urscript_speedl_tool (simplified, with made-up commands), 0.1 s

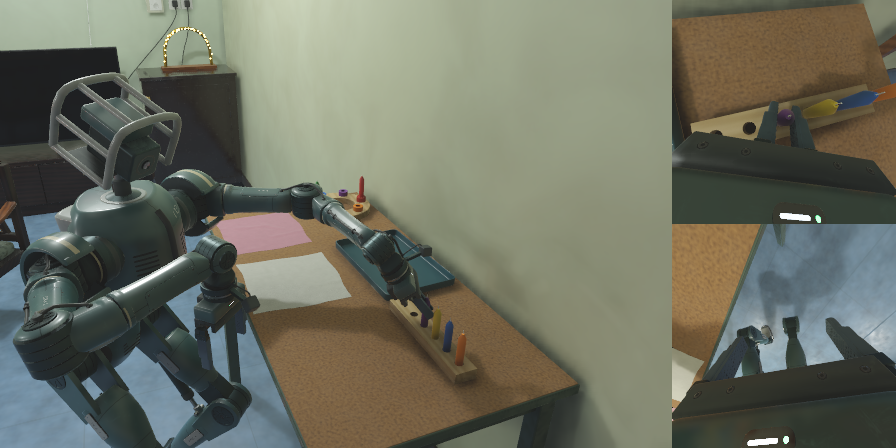R -217 685 859, 0 100 0, -39 0 -92, 110. L 232 742 1068, 61 79 -3, -5 0 -100, 17. Base. Camera 1613, 0 43 90, 100 -1 0

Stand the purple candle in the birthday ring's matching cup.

right: speedl(in_tool([0.000, 0.000, 0.000, 0.00, 0.00, 0.00]), a=5)
right: rq_move(0)
left: speedl(in_tool([0.068, 0.002, -0.086, 0.06, -0.03, 0.05]), a=5)
left: rq_move(227)
set_base([0.000, 0.000, 0.00])
